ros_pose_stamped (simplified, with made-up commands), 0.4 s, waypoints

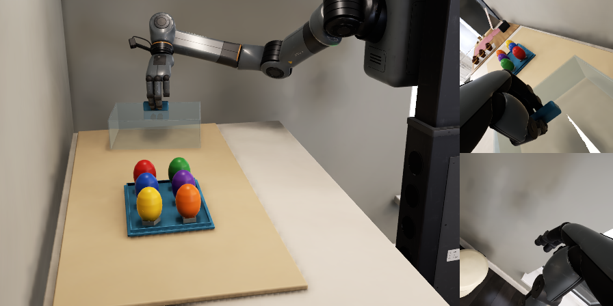R 428 -182 991, 0 0 -100, 100 0 0, 96, tips 17 -13 122, 29 106 123, 6 107 125, -18 107 121. L 313 666 944, -1 0 -100, 97 -26 -1, 10, tips 17 -32 123, 25 -59 125, 6 -59 125, -13 -40 62. Base. Camera -1302 902 1386, 91 -25 -34, -27 -96 -1
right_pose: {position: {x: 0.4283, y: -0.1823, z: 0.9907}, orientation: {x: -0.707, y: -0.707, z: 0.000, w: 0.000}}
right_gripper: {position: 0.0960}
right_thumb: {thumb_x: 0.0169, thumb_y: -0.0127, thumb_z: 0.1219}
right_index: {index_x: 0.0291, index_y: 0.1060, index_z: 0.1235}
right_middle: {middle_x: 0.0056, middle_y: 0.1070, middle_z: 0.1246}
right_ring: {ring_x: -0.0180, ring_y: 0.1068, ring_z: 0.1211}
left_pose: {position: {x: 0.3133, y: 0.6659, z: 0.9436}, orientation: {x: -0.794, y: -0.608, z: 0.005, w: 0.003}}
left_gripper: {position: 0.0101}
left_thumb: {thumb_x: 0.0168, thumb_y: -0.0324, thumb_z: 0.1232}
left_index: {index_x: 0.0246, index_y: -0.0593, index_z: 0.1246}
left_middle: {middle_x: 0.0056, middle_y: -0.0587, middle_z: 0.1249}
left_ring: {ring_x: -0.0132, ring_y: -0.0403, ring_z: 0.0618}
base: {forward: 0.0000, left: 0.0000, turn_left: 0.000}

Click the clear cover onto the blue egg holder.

right_pose: {position: {x: 0.4280, y: -0.1828, z: 0.9908}, orientation: {x: -0.707, y: -0.707, z: 0.000, w: 0.000}}
right_thumb: {thumb_x: 0.0168, thumb_y: -0.0127, thumb_z: 0.1219}
right_index: {index_x: 0.0291, index_y: 0.1059, index_z: 0.1235}
left_pose: {position: {x: 0.2753, y: 0.6701, z: 0.9956}, orientation: {x: -0.817, y: -0.577, z: 0.005, w: 0.003}}
left_gripper: {position: 0.0000}
left_thumb: {thumb_x: 0.0198, thumb_y: -0.0572, thumb_z: 0.1134}
left_index: {index_x: 0.0236, index_y: -0.0454, index_z: 0.1195}
left_middle: {middle_x: 0.0056, middle_y: -0.0451, middle_z: 0.1186}
left_ring: {ring_x: -0.0132, ring_y: -0.0414, ring_z: 0.0573}
base: {forward: 0.0002, left: 0.0000, turn_left: 0.000}
